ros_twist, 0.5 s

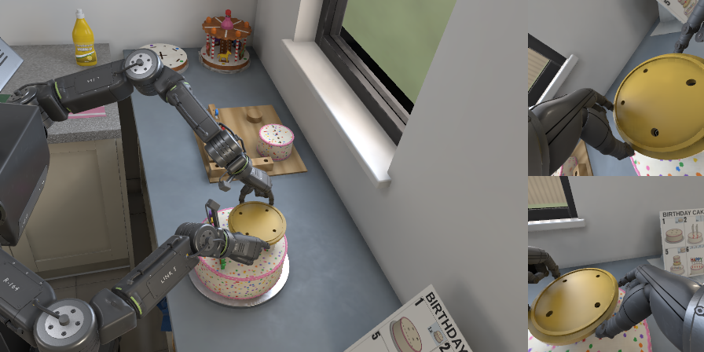R 644 -67 1044, 17 66 -73, 97 -25 0, 49, tips 11 -3 105, 12 81 106, 5 36 58, -8 34 51, -18 33 47. L 659 67 1043, 0 9 -100, -100 -1 0, 42, tips 11 -4 105, 12 -79 106, 6 -37 58, -8 -35 51, -18 -34 46. Base. Camera 548 -785 1909, 10 74 -67, 99 -3 12

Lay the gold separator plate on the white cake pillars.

right_twist: {linear: {x: 0.000, y: 0.000, z: -0.013}, angular: {x: 0.00, y: 0.00, z: -0.01}}
right_gripper: {position: 0.034}
right_thumb: {thumb_x: 0.000, thumb_y: 0.000, thumb_z: 0.000}
right_index: {index_x: 0.000, index_y: 0.000, index_z: 0.000}
right_middle: {middle_x: 0.000, middle_y: 0.000, middle_z: 0.000}
right_ring: {ring_x: 0.000, ring_y: 0.000, ring_z: 0.000}
right_little: {little_x: 0.000, little_y: 0.000, little_z: 0.000}
left_twist: {linear: {x: -0.001, y: 0.000, z: -0.012}, angular: {x: 0.00, y: 0.00, z: 0.00}}
left_gripper: {position: 0.027}
left_thumb: {thumb_x: 0.000, thumb_y: 0.000, thumb_z: 0.000}
left_index: {index_x: 0.000, index_y: 0.000, index_z: 0.000}
left_middle: {middle_x: 0.000, middle_y: 0.000, middle_z: 0.000}
left_ring: {ring_x: 0.000, ring_y: 0.000, ring_z: 0.000}
left_little: {little_x: 0.000, little_y: 0.000, little_z: 0.000}
cmd_vel: {linear: {x: 0.000, y: 0.000}, angular: {z: 0.000}}
